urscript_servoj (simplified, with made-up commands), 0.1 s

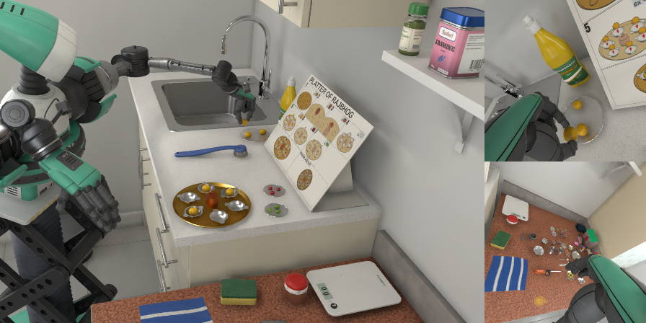R joints 101 91 -56 130 -88 91 -141, 382 -317 249, 0 0 -100, 100 0 0, 96, tips 15 -12 123, 21 106 124, 4 106 125, -13 107 122, -28 104 102. L joints 121 93 -111 103 54 -81 71, 455 571 79, 0 2 -100, -51 -86 -1, 11, tips 15 -27 124, 15 -64 125, 7 -44 72, -10 -40 65, -21 -39 58. Torso joints 248. Base. Camera 847 -973 813, -21 84 -50, 96 28 6
right: servoj([1.7676, 1.5914, -0.9740, 2.2620, -1.5438, 1.5861, -2.4676])
right: rq_move(0)
right: set_thumb([0.015, -0.012, 0.123])
right: set_index([0.021, 0.106, 0.124])
right: set_middle([0.004, 0.106, 0.125])
right: set_ring([-0.013, 0.107, 0.122])
right: set_little([-0.028, 0.104, 0.102])
left: servoj([2.1146, 1.6177, -1.9353, 1.7912, 0.9411, -1.4135, 1.2433])
left: rq_move(225)
left: set_thumb([0.015, -0.027, 0.124])
left: set_index([0.015, -0.064, 0.125])
left: set_middle([0.007, -0.044, 0.072])
left: set_ring([-0.010, -0.040, 0.065])
left: set_little([-0.021, -0.039, 0.058])
set_torso([0.248])
set_base([0.000, 0.000, 0.0000])

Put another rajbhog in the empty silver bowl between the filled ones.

left: servoj([2.0894, 1.5951, -1.9075, 1.9429, 0.9401, -1.5198, 1.3804])
left: rq_move(234)
left: set_thumb([0.015, -0.030, 0.124])
left: set_index([0.016, -0.062, 0.125])
left: set_middle([0.006, -0.043, 0.072])
left: set_ring([-0.010, -0.040, 0.064])
left: set_little([-0.021, -0.039, 0.059])
set_base([0.000, 0.000, 0.0002])
